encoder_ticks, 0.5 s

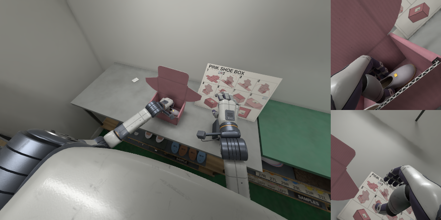R joints -8 10 -23 136 -20 -40 24, 496 -88 1120, 76 17 -63, 62 10 78, 60, tips 15 9 124, 21 84 125, 4 84 125, -12 85 122, -28 87 110. L joints 8 24 -28 102 7 -49 24, 553 155 881, 24 -5 -97, -95 21 -24, 27, tips 16 -22 125, 21 -64 125, 5 -64 126, -12 -62 122, -27 -61 109. Torso joints 831. Base. Head 21 56. Camera 117 25 1531, 53 20 -83, 35 -94 0
1962,2162,1784,3591,1817,1598,2322,60,15,9,124,21,84,125,4,84,125,-12,85,122,-28,87,110,2138,2324,1732,3211,2127,1489,2317,27,16,-22,125,21,-64,125,5,-64,126,-12,-62,122,-27,-61,109,831,0,0,2048,2282,2681

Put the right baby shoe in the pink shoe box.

1962,2162,1784,3591,1817,1598,2322,60,15,9,124,21,84,125,4,84,125,-12,85,122,-28,86,110,2139,2324,1732,3211,2127,1489,2317,45,15,-11,125,21,-77,126,4,-76,126,-12,-74,121,-29,-74,109,831,0,0,2048,2282,2681
